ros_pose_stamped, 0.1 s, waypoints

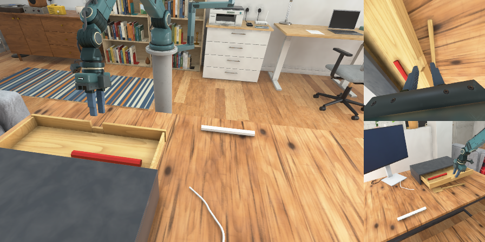R 387 -485 881, 29 -19 -94, -58 75 -33, 30. Camera 977 -593 1244, -64 49 -59, 59 80 3
pose: {position: {x: 0.3874, y: -0.4850, z: 0.8811}, orientation: {x: -0.327, y: 0.928, z: -0.141, w: 0.105}}
gripper: {position: 0.0298}

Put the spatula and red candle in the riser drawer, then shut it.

pose: {position: {x: 0.3468, y: -0.4928, z: 0.8583}, orientation: {x: -0.324, y: 0.930, z: -0.137, w: 0.101}}
